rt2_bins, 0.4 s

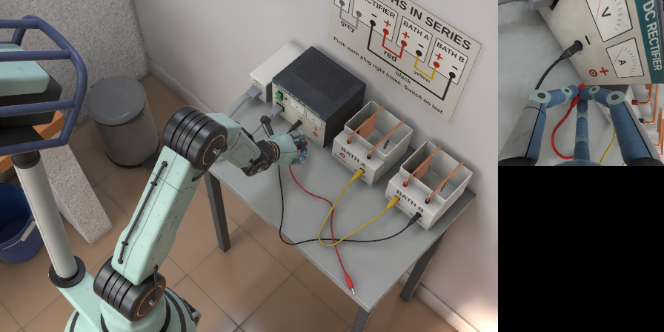R 590 61 900, 77 0 -64, 32 -87 38, 6, tips 0 -13 145, 5 3 142, -10 9 145. Base. Camera -132 -551 2391, 33 39 -86, 71 -70 -4

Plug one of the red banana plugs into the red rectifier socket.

0 132 128 125 128 128 128 255 128 125 129 132 131 130 124 129 130 128 128 128
